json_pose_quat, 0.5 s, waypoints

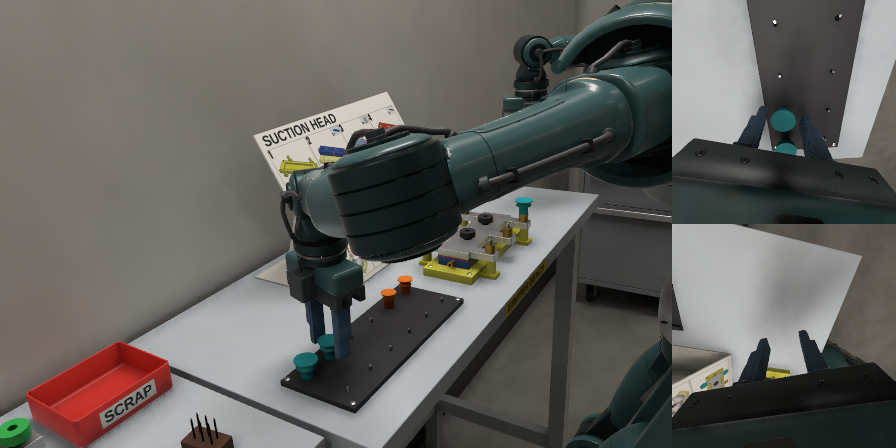R 357 -362 121, 0 1 -100, -91 -41 0, 41. L 383 336 33, 0 1 -100, -95 30 1, 45. Base. Camera -67 893 468, 57 -75 -35, -81 -58 -8
{"right": {"position": [0.357, -0.362, 0.121], "rotation": [0.003, -0.840, 0.543, 0.002], "gripper": 0.041}, "left": {"position": [0.383, 0.336, 0.033], "rotation": [0.001, -0.593, 0.805, 0.004], "gripper": 0.045}, "base": [0.000, 0.000, 0.000]}

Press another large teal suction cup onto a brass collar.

{"right": {"rotation": [0.003, -0.839, 0.544, 0.002]}, "left": {"position": [0.383, 0.335, 0.033], "gripper": 0.027}}
